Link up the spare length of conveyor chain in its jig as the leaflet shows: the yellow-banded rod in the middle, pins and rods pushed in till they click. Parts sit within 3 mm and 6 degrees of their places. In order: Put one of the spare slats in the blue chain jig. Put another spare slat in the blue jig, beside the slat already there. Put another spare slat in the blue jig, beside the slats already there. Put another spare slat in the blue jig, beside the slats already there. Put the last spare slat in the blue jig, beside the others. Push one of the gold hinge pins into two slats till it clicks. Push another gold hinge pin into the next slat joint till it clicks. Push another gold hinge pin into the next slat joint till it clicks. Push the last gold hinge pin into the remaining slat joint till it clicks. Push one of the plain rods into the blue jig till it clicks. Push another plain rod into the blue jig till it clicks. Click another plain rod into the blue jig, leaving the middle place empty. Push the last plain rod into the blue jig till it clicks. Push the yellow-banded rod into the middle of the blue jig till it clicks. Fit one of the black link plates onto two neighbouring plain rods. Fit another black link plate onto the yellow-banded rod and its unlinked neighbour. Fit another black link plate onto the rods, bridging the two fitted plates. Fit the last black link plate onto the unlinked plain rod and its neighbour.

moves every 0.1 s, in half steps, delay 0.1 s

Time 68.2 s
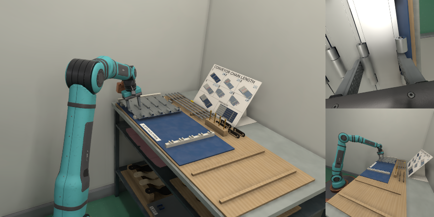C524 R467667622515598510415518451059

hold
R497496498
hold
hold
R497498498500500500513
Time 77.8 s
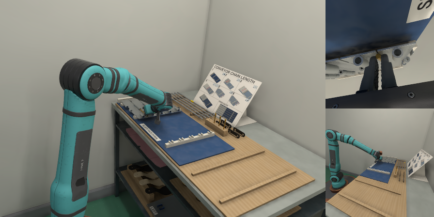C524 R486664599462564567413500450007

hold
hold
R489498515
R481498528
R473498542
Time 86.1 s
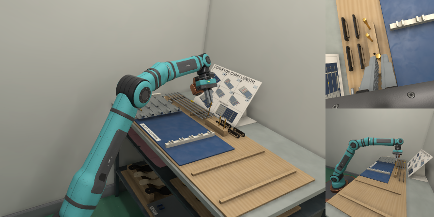C524 R568636587522590463413500450007

R336540540580500546500
R334540540581500547500
R333538542581500547500
R332536541581502547500
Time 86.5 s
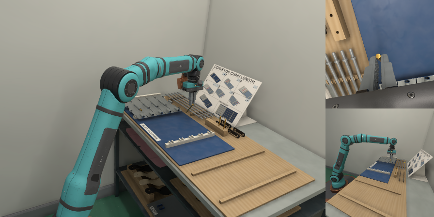C524 R543643594498600504413500450007

R333532539581502547500
R334530538581502547500
R338528536578502545500
R356540530571502541500
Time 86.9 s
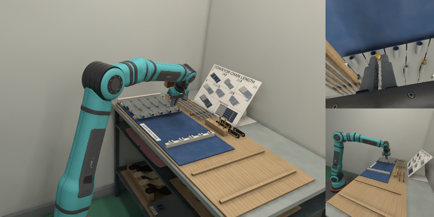C524 R517649600474586545413500450007

R379552525559502534500
R420570514540500523500
R454576508523500513500
R481560501510500506500
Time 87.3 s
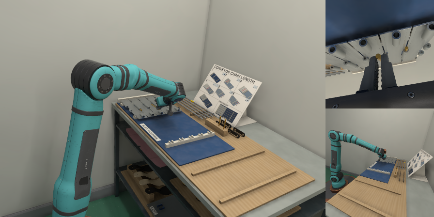C524 R501658604463566565413500450007

R492534498
hold
hold
hold
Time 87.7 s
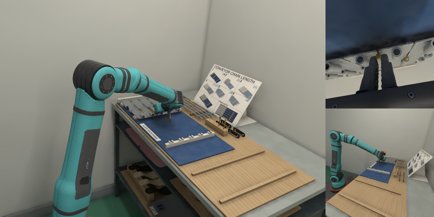C524 R500663604462565566413500451007

R498498499
R496500502
R494502506502500501500
R491504511
R491502511
R491498511
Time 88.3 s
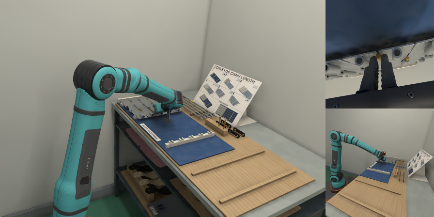C524 R500664605462564567413500451007

R492498509
R493498508
hold
R496498502
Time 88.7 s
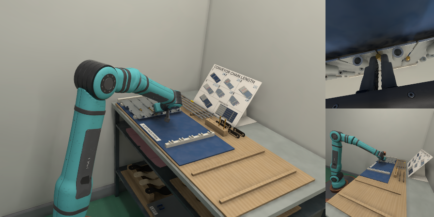C524 R499664607462564567413500451007

hold
hold
R489498515
R481498529
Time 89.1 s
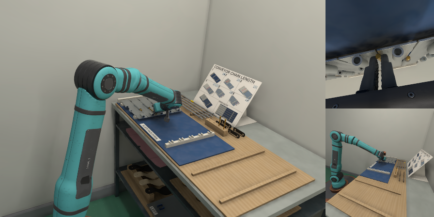C524 R499664607462564567413500451007

R473498542
R472498544
R472498544
R473498542
